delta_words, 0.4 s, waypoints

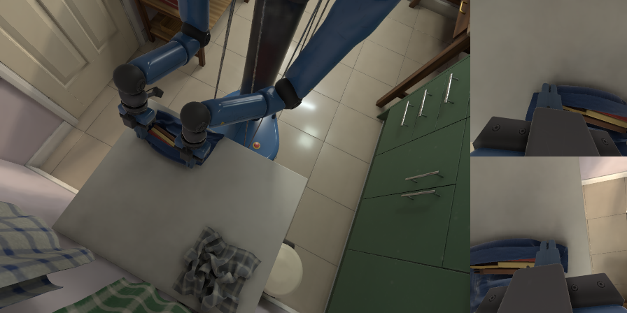R -262 702 292, -13 95 -28, -90 1 44, 2. L -90 701 192, -14 95 -27, -89 0 45, 2. Base. Camera 1521, 8 95 30, 100 -8 0

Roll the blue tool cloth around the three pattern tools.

R left 10 near 23 tipaway 0 close 2 L left 8 near 19 tipaway 0 close 2 B501500500
